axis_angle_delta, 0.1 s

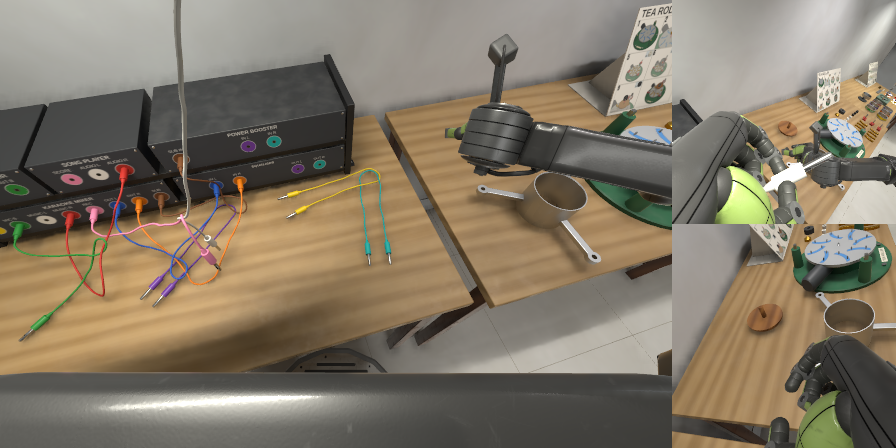R 523 -243 269, 71 24 -67, 17 -97 -17, 14, tips 17 27 106, 17 68 108, 6 44 74, -10 40 66, -22 39 59. L 296 59 586, -20 -82 -54, -97 25 -1, 0, tips 20 -36 105, 19 -56 107, 7 -45 62, -10 -43 55, -22 -42 50. Base. Head 0 58. Camera 90 0 641, 52 0 -85, 0 -100 0

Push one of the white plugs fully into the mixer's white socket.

right position: 0.0 0.0 0.0; rotation: 0.30 0.87 -0.39 0.1; gripper: 1.4; thumb: 0.0 0.0 0.0; index: 0.0 0.0 0.0; middle: 0.0 0.0 0.0; ring: 0.0 0.0 0.0; little: 0.0 0.0 -0.1
left position: 0.2 1.7 0.0; rotation: 0.02 0.02 1.00 2.5; gripper: 0.0; thumb: 0.3 -2.6 -2.0; index: 0.8 3.1 -2.7; middle: 0.0 0.0 0.0; ring: 0.0 0.0 -0.1; little: 0.1 0.1 0.0
base: -0.3 -0.3 -2.1
